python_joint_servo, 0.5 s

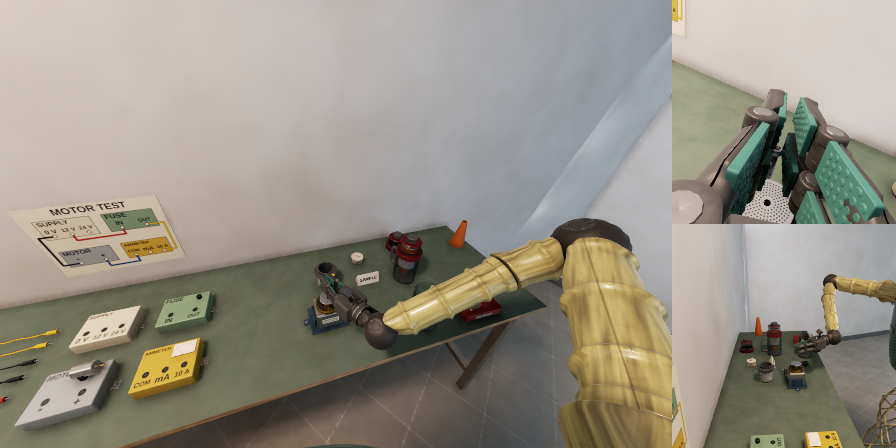R joints 96 43 49 135 -32 62 122, 643 -8 1047, 81 57 -12, 57 -82 -4, 9. Torso joints 750. Base. Camera 139 -7 1618, 83 -5 -55, -6 -100 0
arm.servo_j([1.684, 0.744, 0.853, 2.354, -0.565, 1.081, 2.122])
arm.gripper.move(0.009)
torso.move(0.750)
base.move(0.000, 0.000, 0.000)

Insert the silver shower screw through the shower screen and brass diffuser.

arm.servo_j([1.622, 0.758, 0.842, 2.321, -0.685, 1.096, 2.155])
arm.gripper.move(0.000)
